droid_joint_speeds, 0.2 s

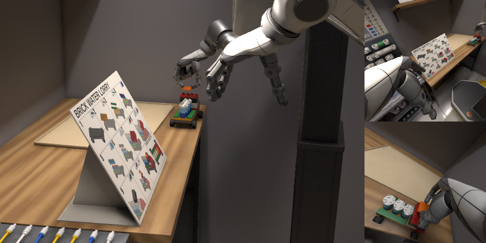R joints -28 58 -18 131 11 -47 51, 373 -393 125, 1 7 -100, 100 -1 1, 14, tips 16 29 122, 18 70 124, 7 48 68, -11 46 61. L joints -56 20 83 135 117 -103 -27, 29 499 345, -7 -33 -94, -98 19 0, 104, tips 9 10 133, 25 -112 135, 6 -113 135, -11 -113 131. Torso joints 873. Base. Camera -86 1430 578, 24 -92 -30, -97 -26 2

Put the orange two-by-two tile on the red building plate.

[-0.07, 0.04, 0.01, -0.02, 0.06, 0.14, -0.07, 1.00, 0.000, -0.005, 0.001, 0.000, 0.000, 0.000, 0.000, 0.000, 0.000, 0.000, 0.000, 0.000, 0.00, 0.00, 0.00, 0.00, 0.00, 0.00, 0.00, 0.00, 0.000, 0.000, 0.000, 0.000, 0.000, 0.000, 0.000, 0.000, 0.000, 0.000, 0.000, 0.000, 0.000, 0.000, 0.000, 0.00]
